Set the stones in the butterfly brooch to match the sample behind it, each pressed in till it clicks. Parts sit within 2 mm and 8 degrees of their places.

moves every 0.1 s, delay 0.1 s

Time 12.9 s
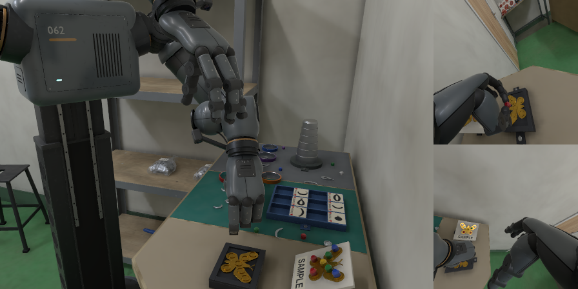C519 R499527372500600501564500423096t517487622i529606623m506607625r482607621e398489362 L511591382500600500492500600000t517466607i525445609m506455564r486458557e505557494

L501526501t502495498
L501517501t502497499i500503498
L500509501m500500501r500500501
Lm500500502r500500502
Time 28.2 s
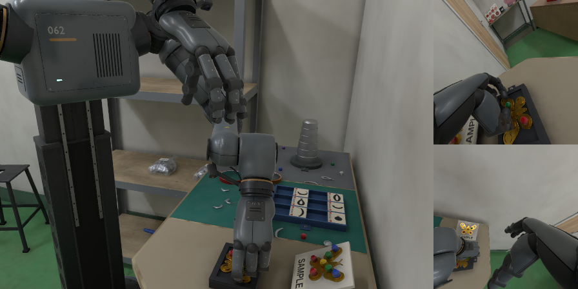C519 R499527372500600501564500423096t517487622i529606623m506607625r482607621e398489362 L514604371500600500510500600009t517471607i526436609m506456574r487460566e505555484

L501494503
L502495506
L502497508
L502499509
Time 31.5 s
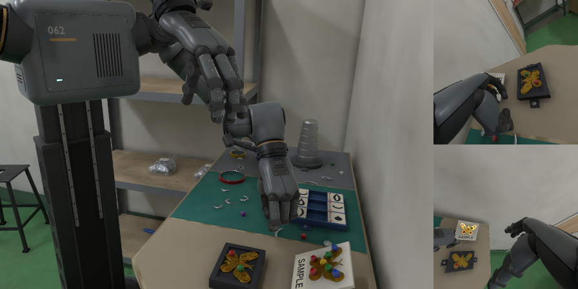C519 R499527372500600501564500423096t517487622i529606623m506607625r482607621e398489362 L532594400500600500473500596009t517471607i526435609m506456575r487460566e506556512

L522497546500481500500
L520498546501481500500
L518499546501481500500
L517499547501481499500
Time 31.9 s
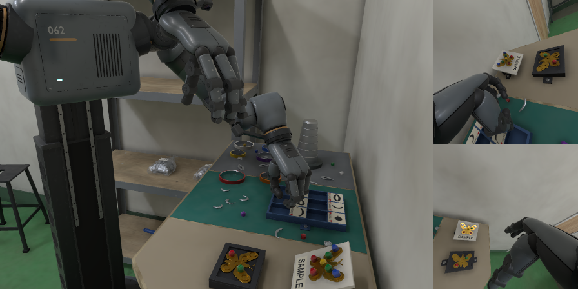C519 R499527373500600501564500423096t517487622i529606623m506607625r482607621e398489362 L541593417500600500450500587009t517471607i526435609m506456575r487460566e502556523

L515499548501481499500
L512498547500481500500
L510499548500481500500
L509499549501481500500
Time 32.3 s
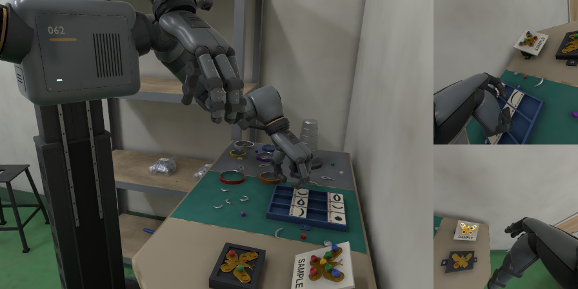C519 R499527372500600501564500423096t517487622i529606623m506607625r482607621e398489362 L548592437500600499428501569009t517471607i526435609m506456575r487460566e494556537

L507499549501481500500
L505500549501481500500
L502501549501481500500
L501500550501481500500
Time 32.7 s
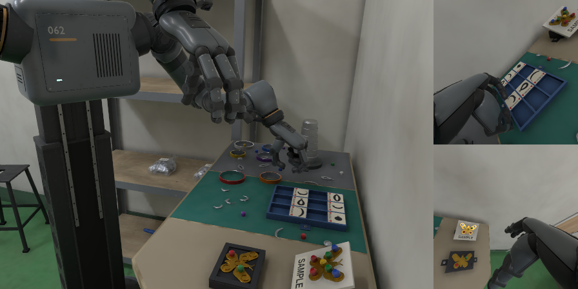C519 R499527372500600501564501423096t517487622i529606623m506607625r482607621e398489362 L552592461500600500410500543009t517471607i526435609m506456575r487460566e480555549

L499500551500481500500
L497500551500481500500
L494500551501481500500
L493501551501481500500
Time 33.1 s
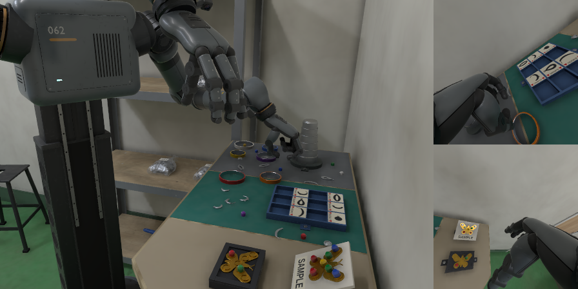C519 R499527373500600501564500423096t517487622i529606623m506607625r482607621e398489362 L551592483500600499401500515009t517471607i526435609m506456575r487460566e466554556

L491501552501481500500e466493511
L490501552501481500500e466492510
L488501553501481500500e465492507
L485502554501481500500e464492504
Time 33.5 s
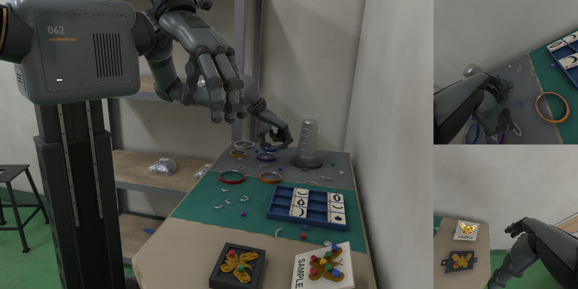C519 R499527372500600501564500423096t517487622i529606623m506607625r482607621e398489362 L548592506500600500401500486009t517471607i526435609m506456575r487460566e451551560

L483502554500481500500e464491502
L482502553500481500500e466491500
L481502551501482500500e467493496
L480503551501483500500e467497490
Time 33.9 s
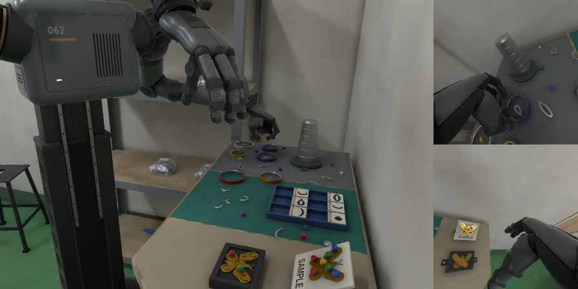C519 R499527373500600501564500423096t517487622i529606623m506607625r482607621e398489362 L542593526500600499407500462009t517471607i526435609m506456575r487460566e439548561

L479504549501483500500
L480504545501484500500
L482504539501487500500
L486506530500490500500
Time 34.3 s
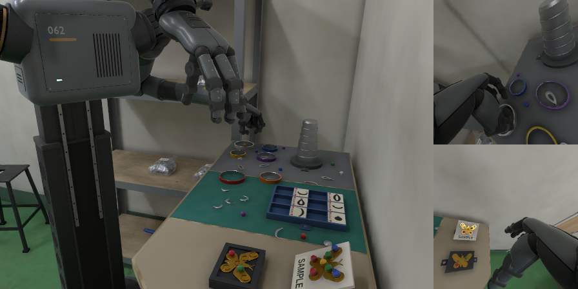C519 R499527372500600501564500423096t517487622i529606623m506607625r482607621e398489362 L534594547500600500420500440009t517471607i526435609m506456575r487460566e426546557

L491508517500494500500
L496509508
L499507502
L500504500
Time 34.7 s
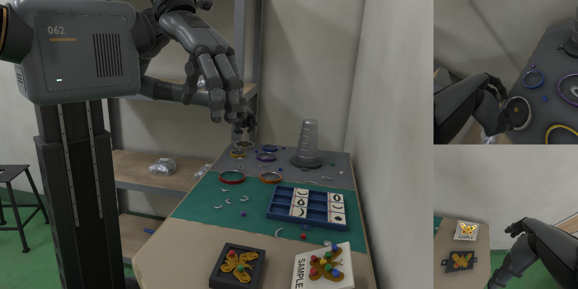C519 R499527373500600501564500423096t517487622i529606623m506607625r482607621e398489362 L530597556500600500426500433009t517471607i526435609m506456575r487460566e421545555

Le501498502
hold
hold
L500500500
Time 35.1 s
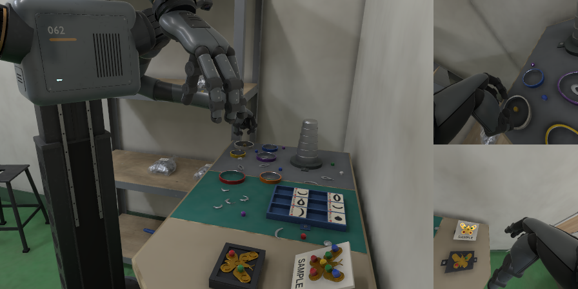C519 R499527372500600501564500423096t517487622i529606623m506607625r482607621e398489362 L530598556500600500426500433009t517471607i526435609m506456575r487460566e421545555

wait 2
Lt500501502i500499502m500500501
Lt500507508i501491510m500499511
Lt500518515i502475516m500490532
Lt500534513i503467512m500462546
Lt500533506i503471503m500441536
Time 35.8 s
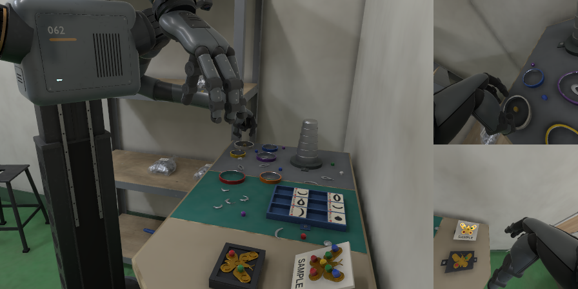C519 R499527372500600501564500423096t517487622i529606623m506607625r482607621e398489362 L530598556500600500426500433046t517490622i527410625m506445608r487460566e421545555

Li501486499m500456518
L500500500i501494498m500474501
Lt500504499i500497499m500488499
hold
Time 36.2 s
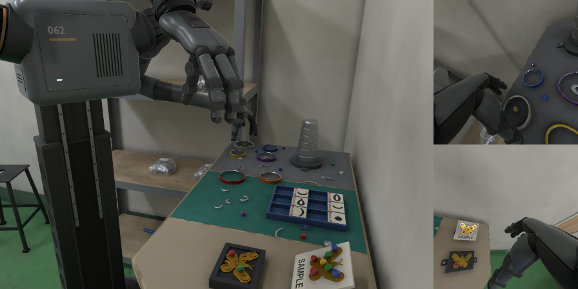C519 R499527372500600501564500423096t517487622i529606623m506607625r482607621e398489362 L530598556500600500426500433096t517512622i529395624m506397625r487460566e421545555

hold
hold
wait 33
L501504499501499499500t500493502i499507502m500504500
L501508498m500505500
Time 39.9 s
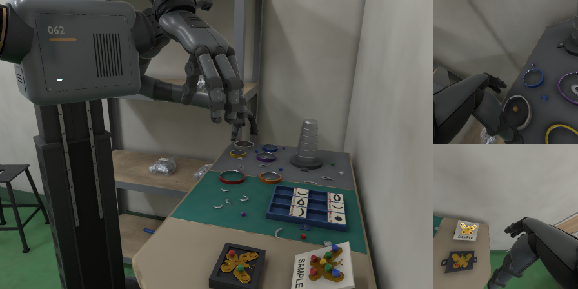C519 R499527372500600501564500423096t517487622i529606623m506607625r482607621e398489362 L530598556501600500426501433096t517513622i529394623m506393625r487460566e421545555

L500512498501500499500m500505500
L500514499t500497501i500501500m500501500
L500513500t500499500i500501500m500503500
L500511500
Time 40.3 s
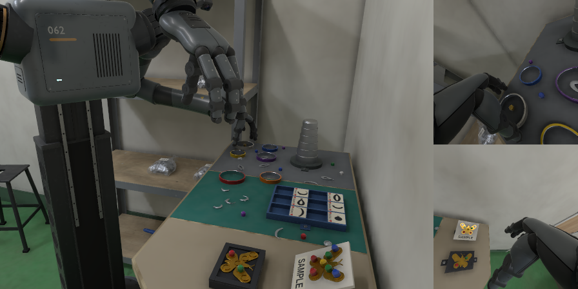C519 R499527372500600501564500423096t517487622i529606623m506607625r482607621e398489362 L530604556502600501426502432090t517506624i528400625m506398625r487460566e421548553

L500508500m500502500
L500506500
hold
L499502500
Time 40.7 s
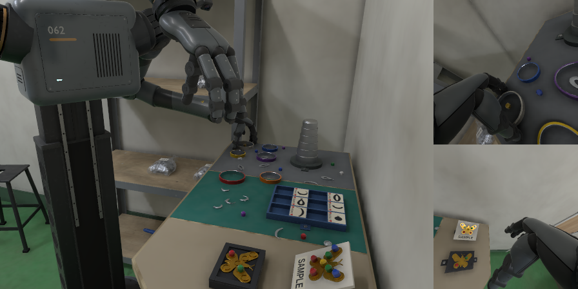C519 R499527372500600501564500423096t517487622i529606623m506607625r482607621e398489362 L530607556502600501426502433089t517506623i528401625m506400625r487460566e422548552

hold
Lt500501500
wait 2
L500501500500500501500
L500500500499500501500t500498500i500502500m500503500
Lt500491500i499508500m500509500
L500500500t500488500i499511500m500512500
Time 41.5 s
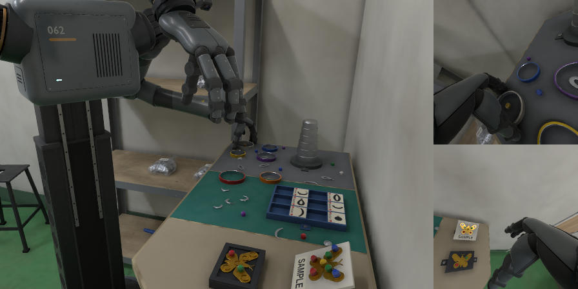C519 R499527372500600501564500423096t517487622i529606623m506607625r482607621e398489362 L530607556501600501426501432088t517506624i528401625m506400624r487460566e422548552

Lt500498500i500499500m500502500
Lt500494501i500501500m500502500r500500499
Lt500490501i500503500m500503500r500500497
hold
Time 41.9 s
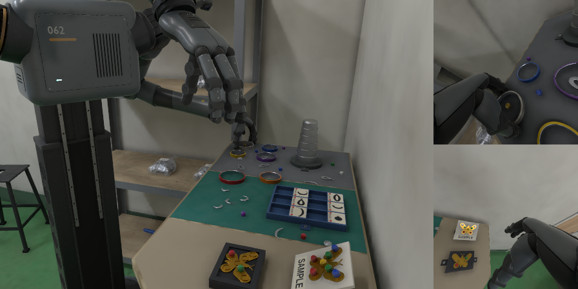C519 R499527372500600501564500423096t517487622i529606623m506607625r482607621e398489362 L530607555501600500426501433073t516498624i528409625m506408624r487460565e422548552

L500499501t501490500i500504500m500504500r500500497
L500497501t501490500m500504500r500500497
L500494501i500504500m500505500r500500497
L500490501t500490500r500500497
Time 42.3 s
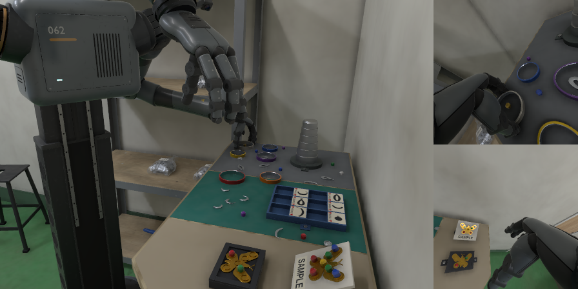C519 R499528372500600501564500423096t517487622i529606623m506607625r482607621e398489362 L530606556500600500426500433071t517497624i528409625m506409625r487460562e422548552

L500488500m500504500r500500497
L500490500i500504500m500503500
L501493500t500504500i500501500m500501500r500500507e502496505
L501496500m500499500
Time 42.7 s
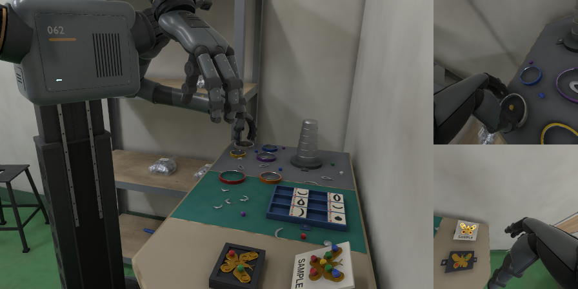C519 R499527372500600501564500423096t517487622i529606623m506607625r482607621e398489362 L530602556501600500426501432058t517488624i527414625m506413625r487460560e422547554

Lm500499500
hold
hold
Lt500505500i501495500m500495500 B500500500
Lt500511500i501489500m500490500
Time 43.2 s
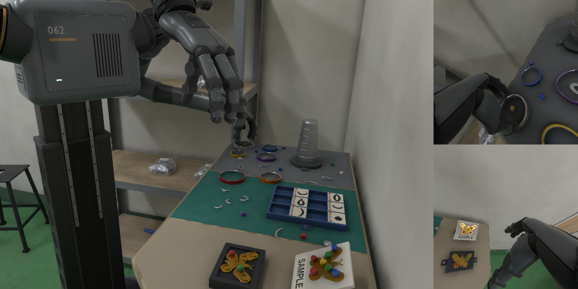C519 R499527372500600501564500423096t517487622i529606623m506607625r482607621e398489362 L530601556501600500426501433064t517494624i527413625m506412625r487460566e422546554

Lm500490500
Lm500494500
L500501500
L500506500501500500500
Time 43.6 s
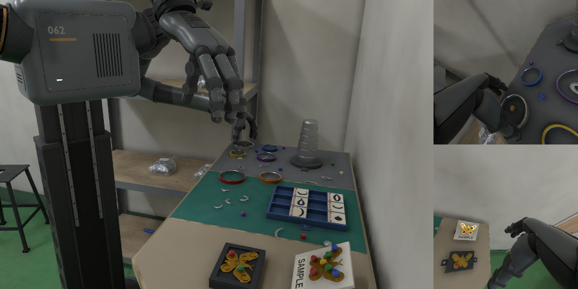C519 R499527373500600501564500423096t517487622i529606623m506607625r482607621e398489362 L530601556501600500426501432086t517504624i528403625m506402625r487460566e422546554

L499510499
L500511500
L500509500500500499500
L500507500
